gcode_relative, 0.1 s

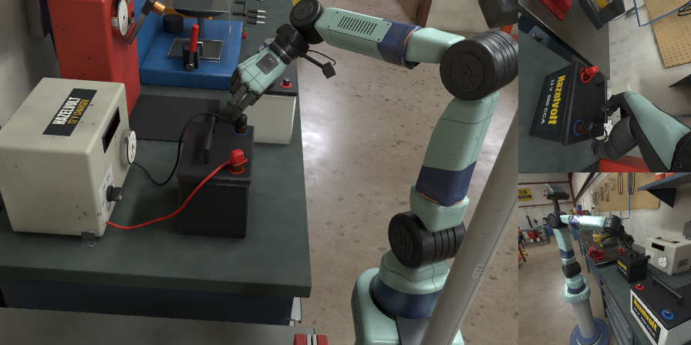R 246 402 248, 23 41 -88, -84 53 3, 58, tips 15 10 124, 24 84 126, 6 83 125, -10 41 66, -21 39 60. Camera -771 371 824, 80 -1 -60, 3 -100 6

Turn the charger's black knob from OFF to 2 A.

G91 G1 X-9.4 Y20.1 Z2.1 A-2.2 B2.1 C-3.6 S58.5
